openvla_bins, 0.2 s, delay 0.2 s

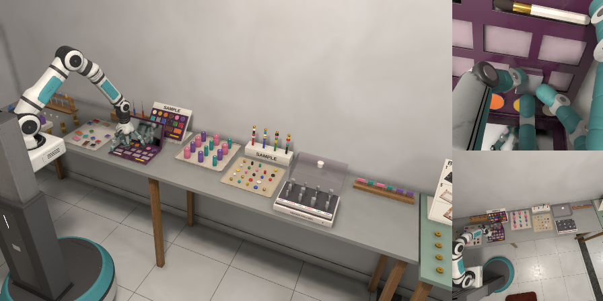R -581 -39 2169, -4 83 55, -38 -52 76, 19, tips 0 -17 146, 89 -29 145, 11 14 147, -11 14 146, -90 -29 145. Base. Camera 1219, 4 -84 -55

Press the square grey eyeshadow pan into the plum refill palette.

128 133 131 128 128 128 7 128 128 128 128 128 128 128 128 128 128 128 128 128 128 128 128 128 128
